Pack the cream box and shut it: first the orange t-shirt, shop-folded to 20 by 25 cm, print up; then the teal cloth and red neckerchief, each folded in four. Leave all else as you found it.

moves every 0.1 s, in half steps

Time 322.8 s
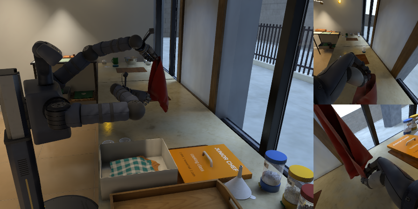C520 R486617608537550578590500457004t515537625i521556625m504556625r487553622l472555609e477599510 L500556617565570531526517405000t515467623i522454624m504455625r487453622l472452610e404549606

Rt500505500i500495500m500495500r500495500l500494500
Rt500505500i500495500m500495500
Rt500506500i500494499m500495500
Rt500507499i500493498
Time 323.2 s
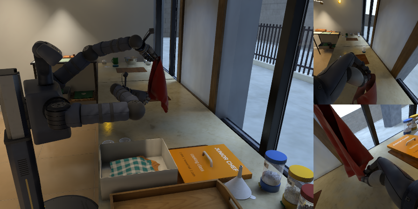C520 R486617608537550578590500457000t515540626i521553626m504550626r487547622l472549610e477599510 L500556617565570531526517405000t515467623i522454624m504455625r487453622l472452610e404549606

Rt500509497m500497499
Rt501517495i499489496m500494497
Rt501522493i498487495m501493497
hold
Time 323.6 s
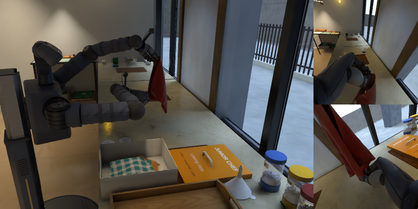C520 R486617608537550578590500457000t515541626i523552626m503548626r487547622l472548609e477599510 L500556617565570531526517405000t515467623i522454624m504455625r487453622l472452610e404549606

hold
hold
hold
hold
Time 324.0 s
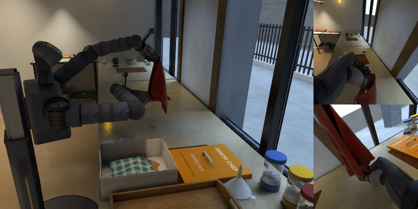C520 R486617608537550578590500457000t515542626i522552626m504548627r487547622l472548609e477599510 L500556617565570531526517405000t515467623i522454624m504455625r487453622l472452610e404549606

hold
hold
hold
hold
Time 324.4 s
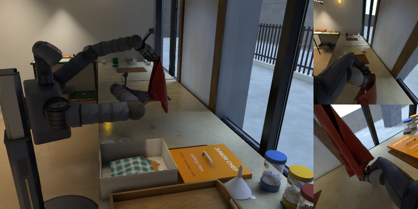C520 R486617608537550578590500457000t515542626i522552626m504548627r487547622l472548609e477599510 L500556617565570531526517405000t515467623i522454624m504455625r487453622l472452610e404549606

hold
hold
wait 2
R497498494500498500500
R493494490497496500500 L501500501499500501500e507510502
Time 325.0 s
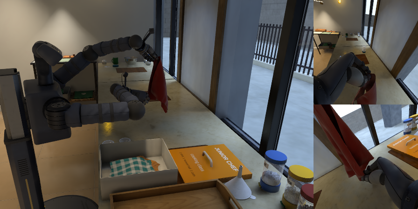C520 R486617608537550578591500458000t515542626i522552626m504548627r487547622l472548609e477599509 L500556617565570531526517405000t515467623i522454624m504455625r487453622l472452610e404549606

R488490484494492500500 L501500501497502503500e508514506
R485490481494488500500 L501504504496502504500e508512506
R484486477493486501500 L503504506496502504500
R481484474493486501500 L501504504496502504500
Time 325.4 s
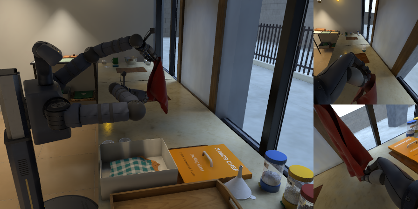C520 R483615604531554579594498465000t515542626i522552626m504549627r487547622l472548609e478597504 L501556618563572528525515404000t515467623i522454624m504455625r487453622l472452610e406552607

R481484474492484500500 L503508503496502504500
R479484475490484501500 L504510504496502504500
R482482476490484501500e501480466 L504512504496502504500
R484482477492484500500e501480463 L503512506496502504500
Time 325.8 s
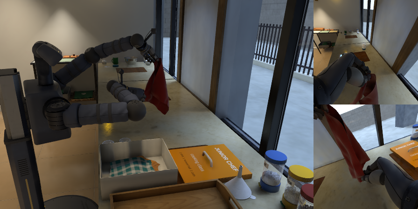C520 R478611599522559578597497476000t515542626i522552626m504549627r487547622l472548609e479594497 L502558618561575525523513403000t515467623i522454624m504455625r487453622l472452610e406552608

R482480478493484501500e499480465 L503512506496502504500
R482480478491486503500 L503514506496502504500
R484480477490486501500 L501516504496502504500
R484480477492484500500 L503516506496502504500
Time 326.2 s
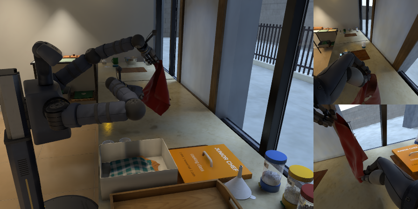C520 R474608594513564576599496487000t515542626i522552626m504549627r487547622l472548609e478590490 L502562619559578521521511403000t515467623i522454624m504455625r487453622l472452610e407554609

R484480480493484501500 L503516506496502504500
R485480478491484503500 L504516504497502506500
R484478480493484501500 L504518504496504507500
R485478481492486500500 L504520504493504507500
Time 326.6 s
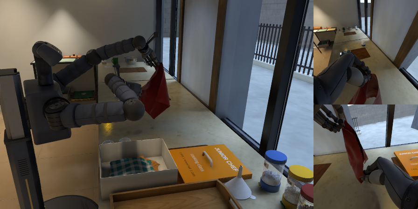C520 R471603589503568573600497499000t515542626i522552626m504549627r487547622l472548609e478588483 L503565620556581517518508402000t515467623i522454624m504455625r487453622l472452610e408556610

R485476481492488500500 L503522506491504508500
R485476481493488501500 L504524507491504508500
R486476483493486501500 L504528507491504508500
R486476483493486501500 L506530506491504508500
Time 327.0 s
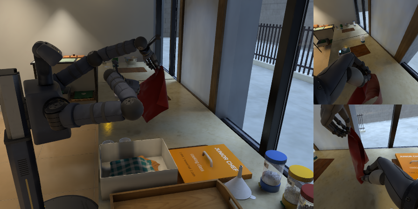C520 R467599585496572569600497508000t515542626i522552626m504549627r487547622l472548609e477585479 L504571621552585511515503401000t515467623i522454624m504455625r487453622l472452610e409558611

R486474483493488501500 L504534507491504508500
R486474483493488501500e492480480 L504536507493504507500
R488472484493488501500 L504538507493504507500
R488472484494488500500 L504538507493504510500
